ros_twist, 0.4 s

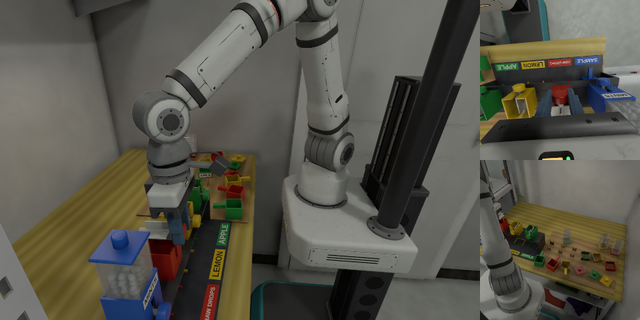R 407 328 219, -6 0 -100, -1 100 0, 29. Base. Camera 275 688 549, 6 -90 -43, -100 -8 2

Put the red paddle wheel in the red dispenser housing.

twist: {linear: {x: -0.001, y: 0.000, z: -0.062}, angular: {x: 0.01, y: -0.02, z: -0.02}}
gripper: {position: 0.021}
cmd_vel: {linear: {x: 0.000, y: 0.000}, angular: {z: 0.000}}
